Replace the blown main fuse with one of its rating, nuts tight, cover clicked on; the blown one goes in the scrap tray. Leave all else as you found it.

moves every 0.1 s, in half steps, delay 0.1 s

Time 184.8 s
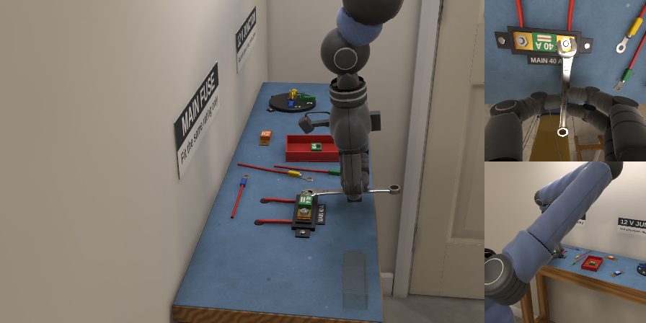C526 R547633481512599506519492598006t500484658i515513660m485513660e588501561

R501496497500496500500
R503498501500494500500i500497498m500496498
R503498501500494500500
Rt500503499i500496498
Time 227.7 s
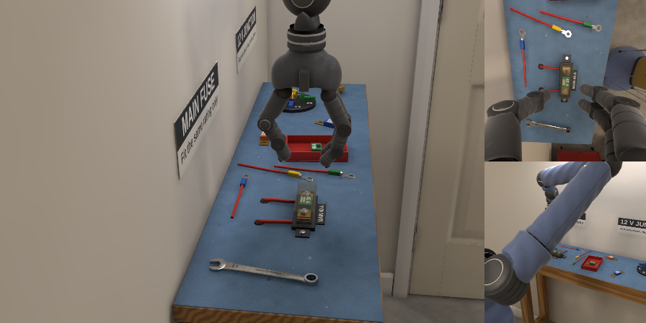C526 R524610476500600500599500483049t500464676i515535678m485535678e589498560

done
